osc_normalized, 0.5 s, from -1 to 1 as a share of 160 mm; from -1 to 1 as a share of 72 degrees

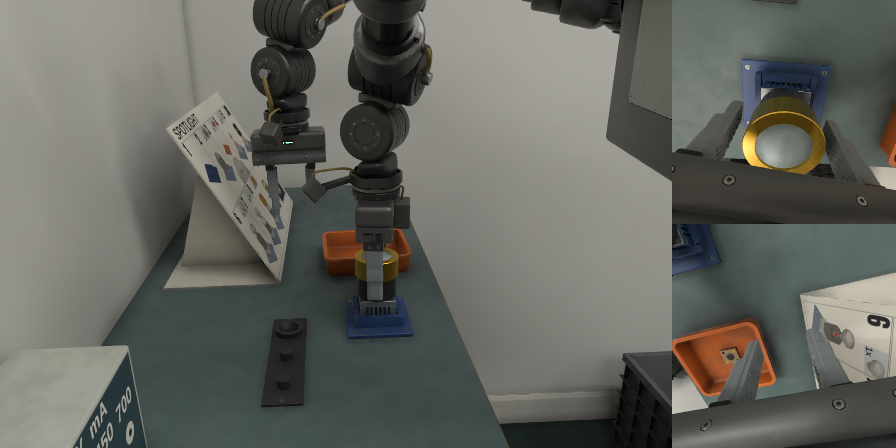R 578 -211 131, -1 0 -100, 99 15 -1, 44. L 440 -91 68, 0 0 -100, -1 -100 0, 79. Base. Camera 400 617 414, 13 -93 -35, -99 -12 -3

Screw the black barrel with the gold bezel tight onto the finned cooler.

[0.000, 0.000, 0.000, 0.000, 0.000, 0.000, 0.20, 0.000, -0.001, 0.098, 0.000, 0.000, 0.000, -0.46, 0.000, 0.000, 0.000]
